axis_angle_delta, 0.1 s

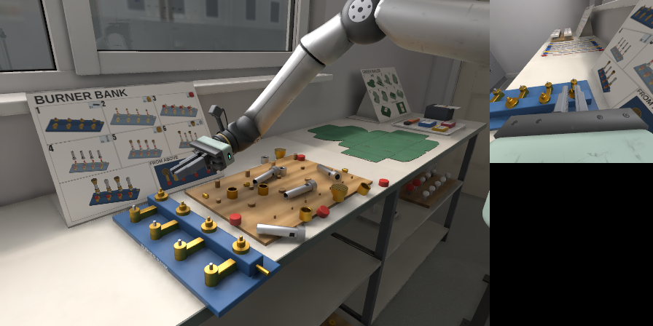R 563 -465 98, 90 32 -29, 33 -94 0, 11. Base. Camera 655 156 358, -35 -86 -36, -93 37 1

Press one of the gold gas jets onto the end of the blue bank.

position: 3.0 0.1 -0.4; rotation: 0.34 -0.94 0.05 9.2; gripper: 0.0
